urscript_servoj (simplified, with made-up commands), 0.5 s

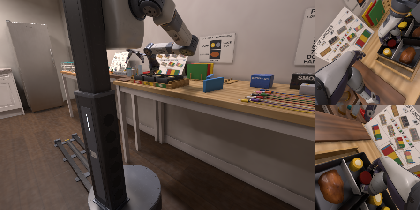R joints 60 8 -87 94 26 -74 67, 502 121 913, 0 1 -100, 93 38 1, 27, tips 15 17 124, 15 74 126, 7 44 63, -10 43 56, -22 41 51. L joints 61 77 -71 113 84 -47 -5, 497 301 1011, 0 0 -100, -77 64 0, 96, tips 15 24 116, 21 -118 117, 4 -118 118, -12 -119 114, -28 -115 95. Torso joints 783. Base. Camera -541 -670 1069, 77 56 -30, 58 -82 -4
right: servoj([1.0447, 0.1347, -1.5149, 1.6335, 0.4585, -1.2940, 1.1751])
right: rq_move(184)
right: set_thumb([0.015, 0.017, 0.124])
right: set_index([0.015, 0.074, 0.126])
right: set_middle([0.007, 0.044, 0.063])
right: set_ring([-0.010, 0.043, 0.056])
right: set_little([-0.022, 0.041, 0.051])
left: servoj([1.0642, 1.3365, -1.2353, 1.9797, 1.4576, -0.8254, -0.0911])
left: rq_move(0)
left: set_thumb([0.015, 0.024, 0.116])
left: set_index([0.021, -0.118, 0.117])
left: set_middle([0.004, -0.118, 0.118])
left: set_ring([-0.012, -0.119, 0.114])
left: set_little([-0.028, -0.115, 0.095])
set_torso([0.783])
set_base([0.000, 0.000, 0.0000])

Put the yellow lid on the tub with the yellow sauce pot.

right: servoj([1.0955, 0.1360, -1.4592, 1.6947, 0.5194, -1.3774, 1.1537])
right: set_thumb([0.015, 0.018, 0.124])
right: set_index([0.015, 0.075, 0.126])
right: set_middle([0.007, 0.044, 0.065])
right: set_ring([-0.010, 0.042, 0.057])
right: set_little([-0.022, 0.041, 0.052])
left: set_thumb([0.015, 0.025, 0.115])
left: set_index([0.021, -0.117, 0.117])
left: set_middle([0.004, -0.119, 0.118])
left: set_ring([-0.012, -0.118, 0.114])
left: set_little([-0.028, -0.116, 0.093])
set_base([0.000, 0.000, -0.0002])
